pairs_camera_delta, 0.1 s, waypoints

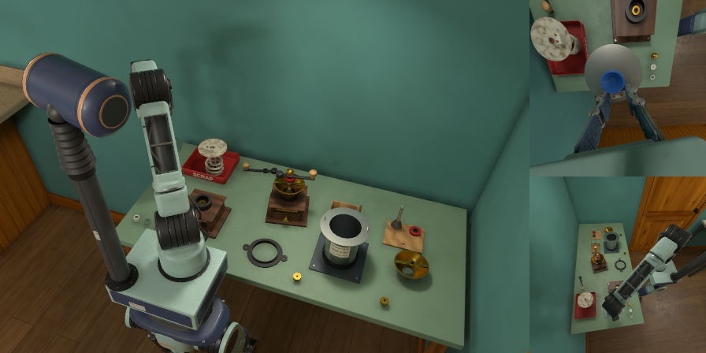R -396 -134 1593, -1 73 68, -13 67 -73, 29. Base. Camera 1274, 1 -73 -68

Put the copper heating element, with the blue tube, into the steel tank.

position x=+43 y=-22 z=-27 rotation rx=-0.3 ry=-3.3 rz=-3.7 grip=-11 | base forward=+0 left=-1 turn_left=+0.0
